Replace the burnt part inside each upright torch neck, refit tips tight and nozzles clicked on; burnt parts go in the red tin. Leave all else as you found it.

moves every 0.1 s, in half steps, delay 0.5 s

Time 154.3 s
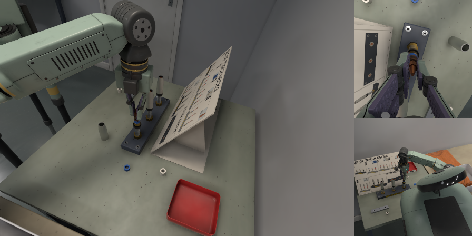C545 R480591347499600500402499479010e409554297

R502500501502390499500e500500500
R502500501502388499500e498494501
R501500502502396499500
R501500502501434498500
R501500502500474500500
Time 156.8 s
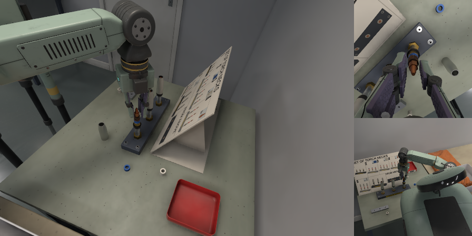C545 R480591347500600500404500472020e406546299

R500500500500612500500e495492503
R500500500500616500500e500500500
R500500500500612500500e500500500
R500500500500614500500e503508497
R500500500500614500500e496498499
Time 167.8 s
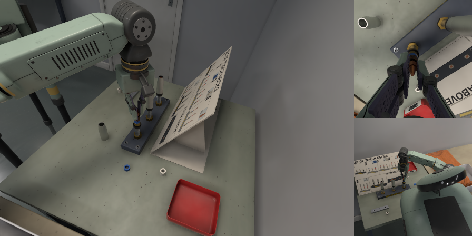C545 R480591347500600500572500569010e409554297

R500498500501386498500e500502500
R500498500501386498500e496494501
R500498500500384500500e501504498
R500498500501386498500e502506499
R502498501501388498500e501504498
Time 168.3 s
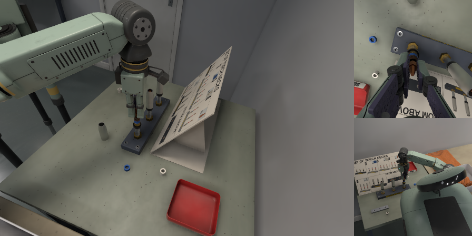C545 R480591347500600500480500598010e409553297

R502498501501386498500e500500500
R502498501500386500500e499494502
R502498501500388500500e496498499
R502498501501386498500e498498499
R502498501501386498500e500500500
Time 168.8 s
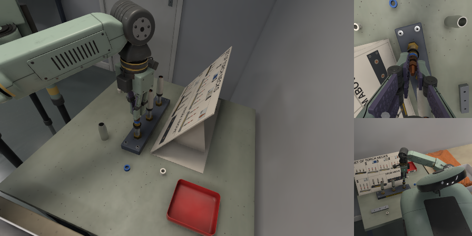C545 R480591347500600500407500536010e409554297

R502498501501386498500e498498499
R502498501501388498500e499496502
R501498502501388498500e499496502
R501498502500388500500
R501498502502384501500e506518495
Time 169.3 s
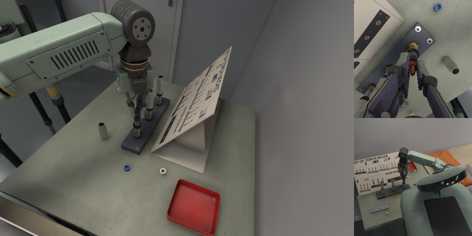C545 R480591347500600500421500439010e409553297

R499498502502410501500e498498499
R499498502500454500500
hold
R499498502502498501500
hold
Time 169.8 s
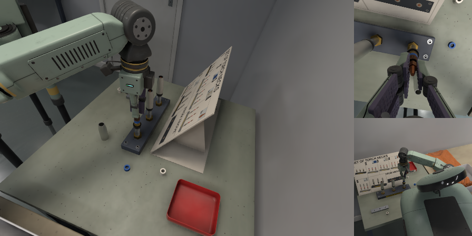C545 R480591347500600500518500402010e410555297

hold
R499498502500500500510
hold
hold
hold
R500502500502524501500
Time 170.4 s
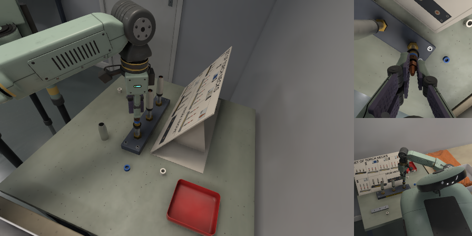C545 R480591347500600500529500404010e409554297

R500502500500568500500
R500500500500602500500e479458508
R500500500500610500500
R501498498500612500500e483468508
R501500498500612500500e491486504
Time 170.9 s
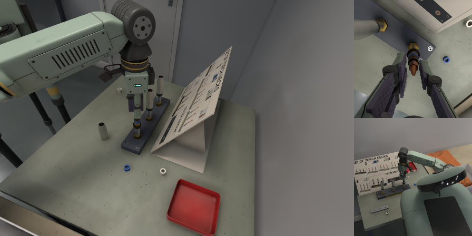C545 R480591347500600500528500404021e409554297

R500500500500614500500e499504498
R500500500500614500500e498500499
R500500500500614500500e501502498
R500500500500612500500e496494501
R499500502500614500500e497502497
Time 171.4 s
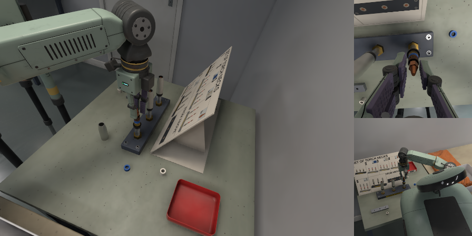C545 R480591347500600500443500418021e405545299

R500500500500614500500e498496501
R500500500500612500500e501504498
R500500500500614500500e498496501
R500500500500614500500e501504498
R500500500500614500500e501504498
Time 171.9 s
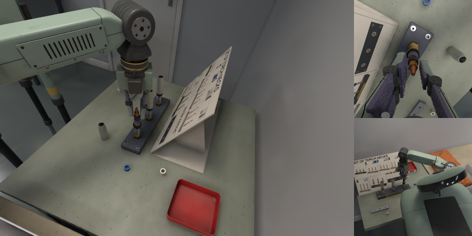C545 R480591347500600500400500505021e405545299

R500500500500612500500e501504498
R500500500500614500500e500498500
R500500500500614500500e501496502
R500500500500614500500e498496501
R500500500500612500500e498498501
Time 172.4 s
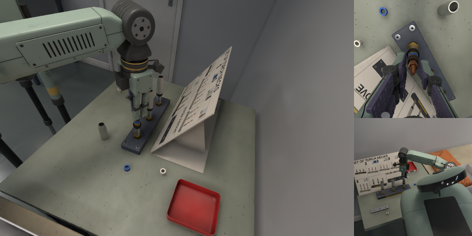C545 R480591347500600500450500587021e405545299

R500500500500612500500e502506499
R500500500500614500500e500498500
R500500500500612500500e501502498
R500500500500614500500e500498500
R500500500500612500500e502506499
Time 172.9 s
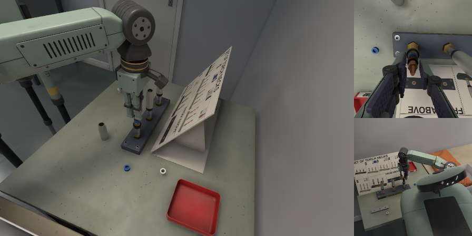C545 R480591347500600500547500588021e405545299

R500500500500588500500
R500500500500548500500e500500500
hold
hold
R500500500500500500479
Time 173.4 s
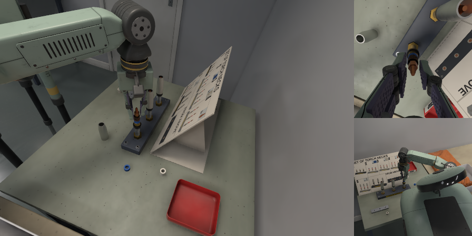C545 R480591347500600500600500508021e405545299

hold
hold
hold
hold
hold
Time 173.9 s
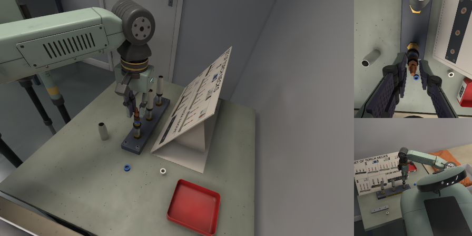C545 R480591347500600500597500477021e405545299

hold
hold
hold
hold
R500500500500476500500
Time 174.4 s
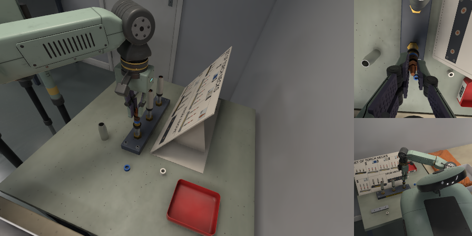C545 R480591347500600500597500477012e405545299

R500500500500432500500
R500500500500400500500
R500500500500390500500
R500500500500388500500
R500500500500388500500e507514498
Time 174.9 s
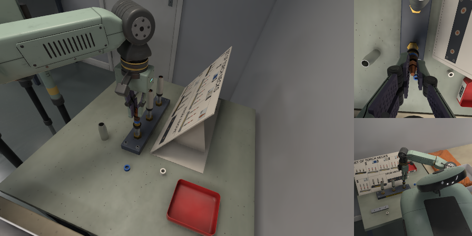C545 R480591347500600500598500482010e406545299

R500500500500388500500e500500500
R500500500500388500500e498494501
R500500500500388500500
R500500500500388500500e500502500
R500500500500388500500e500500500
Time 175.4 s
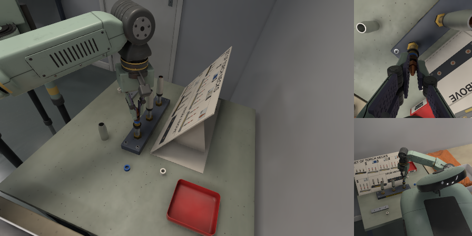C545 R480591347500600500578500563010e409554297

R500500500500386500500e496492501
R500500500500386500500e501504498
R500500500501388498500e498496501
R500500500500388500500e500500500
R502500501500388500500e498494501
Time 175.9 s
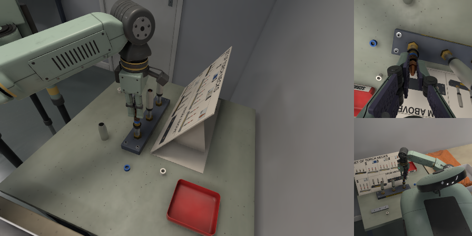C545 R480591347500600500490500599010e409554297

R502500501501386498500
R502500501501388498500e500500500
R502500501500386500500e501502498
R502500501501386498500e496492501
R502500501501386498500e500502500
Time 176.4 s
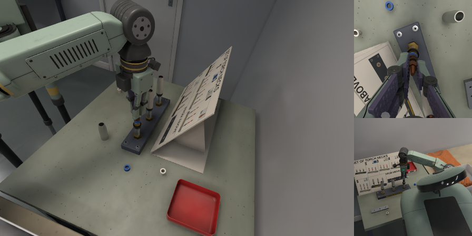C545 R480591347500600500410500544010e409553297

R502500501501388498500e498496501
R502500501500386500500e502504499
R501500502501386498500e499494502
R501500502501386498500e500502500
R501500502500386500500
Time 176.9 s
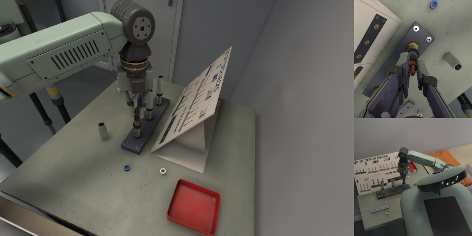C545 R480591347500600500415500448010e409553297

R499500502500412500500
R499500502502452501500
hold
hold
hold
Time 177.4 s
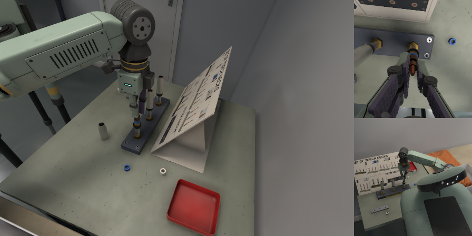C545 R480591347500600500507500400010e410555297

R499500502500500500510
hold
hold
hold
hold
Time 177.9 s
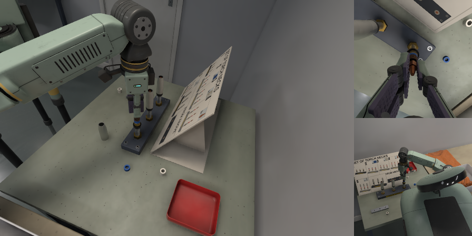C545 R480591347500600500529500404010e411557296

hold
R500500500500524500500
R500500500500568500500
R500500500500600500500e480460505
R500500500500612500500
R500498500500614500500
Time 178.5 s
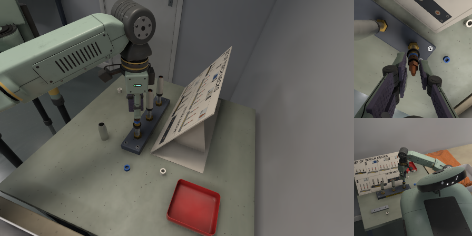C545 R480591347500600500529500404021e411557297

R500500500501614498500
R500500500501612498500e486476506
R500500500500614500500e493488504
R500500500502612501500e501504498
R500500500502612501500e498498499
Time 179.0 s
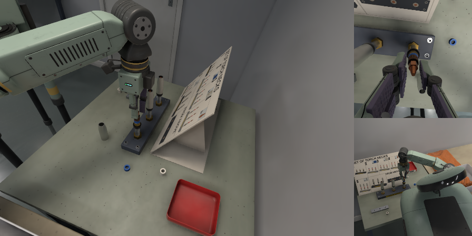C545 R480591347500600500451500413021e407548298

R500500500500612500500e501502498
R500500500500616500500e500502500
R500500500500612500500e501504498
R500500500500612500500e500500500
R500500500500614500500e499496502
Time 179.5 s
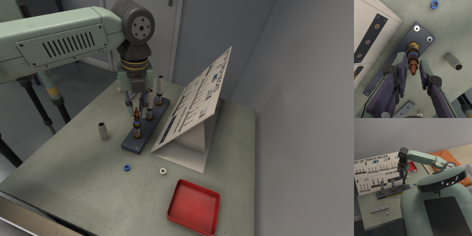C545 R480591347500600500401500484021e405545299

R500500500500614500500e502506499
R500500500500614500500e500500500
R500500500500614500500e502502501
R500500500500616500500e497492503
R500500500500614500500e500500500
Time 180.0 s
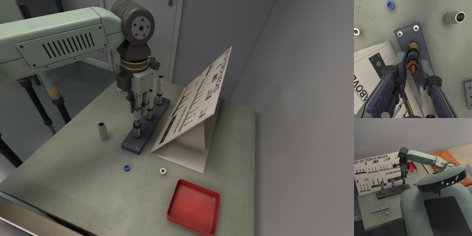C545 R480591347500600500434500575021e405545299

R500500500500614500500e500498500
R500500500500614500500e503506497
R500500500500616500500e498494501
R500500500500614500500e500500500
R500500500500612500500e502502501
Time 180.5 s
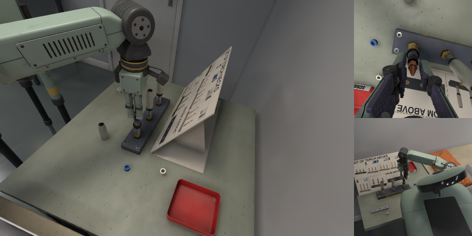C545 R480591347500600500529500596021e405545299

R500500500502612501500e501506498
R500500500502588501500
R500500500500548500500
hold
hold
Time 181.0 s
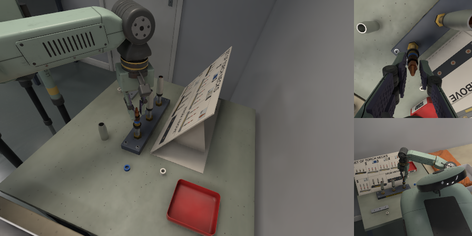C545 R480591347500600499599500516021e405545299

R500500500500498500479
hold
hold
hold
hold
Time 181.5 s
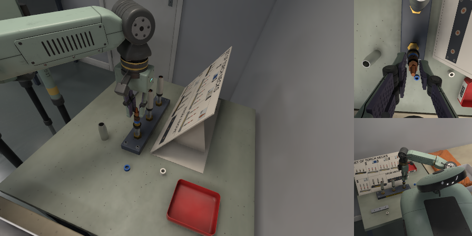C545 R480591347500600500597500476021e405544300

hold
hold
hold
R500500500500476500500
R500500500500434500500e514532489
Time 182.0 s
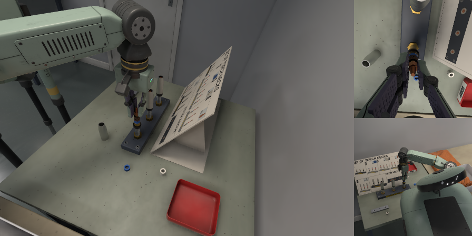C545 R480591347500600500597500477012e405544300

R500498500500400500500
R500498500500386500500
R500498500500386500500
R500498500500384500500e507516496
R500498500500386500500e502506499
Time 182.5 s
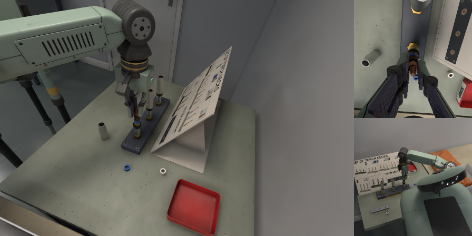C545 R480591347500600500599500488012e406546299

R502498501501386498500e498496501
R502498501500386500500e501506498
R502498501501388498500e498494501
R502498501501388498500e500500500
R502498501501384498500e496492501
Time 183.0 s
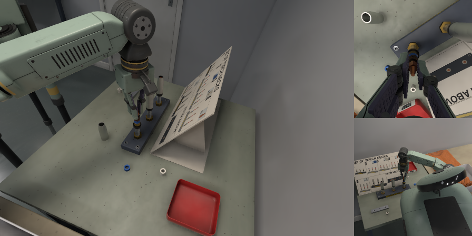C545 R480591347500600500555501583012e409553297

R502498501500384500500
R502496501501384498500e500500500
R502496501501388498500e500502500
R501496502501386498500e498494501
R501496502500386500500e502502501
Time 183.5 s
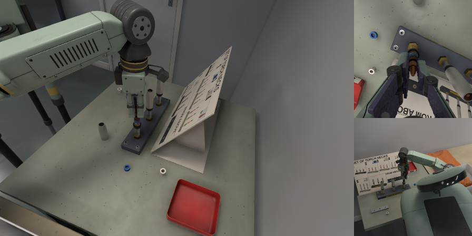C545 R480591347500600500469500595012e409553297

R501496502500386500500e498494501
R501496502500384500500e502500501
R499496502501384498500e498494501
R499496502502388501500e502500501
R499496502500388500500e499494502
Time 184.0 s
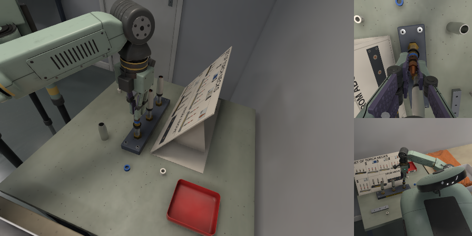C545 R480591347500600500403500523012e409554297

R499496502500386500500e502500501
R499496502500386500500e498494501
R499494502500410500500e498492501
R500496500500454500500
R500500500
